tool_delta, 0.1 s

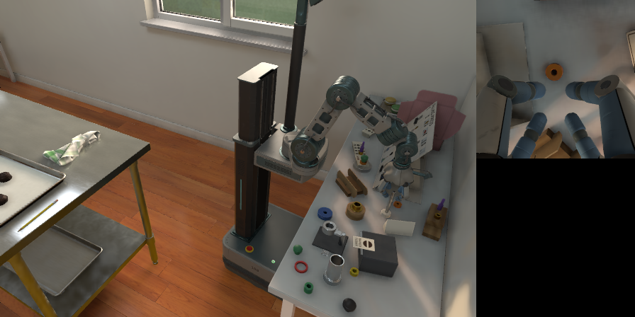R 628 940 1017, 15 98 13, -95 18 -25, 44, tips 0 -31 157, 31 0 157, 0 31 157, -31 0 157. Base. Camera 1017, 0 61 80, 100 0 0

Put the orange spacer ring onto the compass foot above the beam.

R511502510497504510501t500500500i500500500m500500500r500500500 B500500500
